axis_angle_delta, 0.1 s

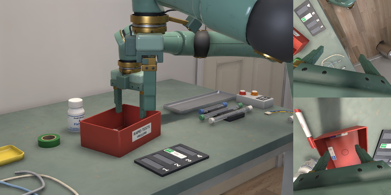R 589 -244 77, 0 0 -100, -82 58 0, 78. L 538 142 237, 0 0 -100, 0 100 0, 110. Camera 545 891 449, 0 -96 -28, -100 0 0

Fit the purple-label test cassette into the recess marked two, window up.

right position: -1.1 -2.2 -2.8; rotation: -0.58 0.51 0.63 0.8
left position: 0.0 0.0 0.0
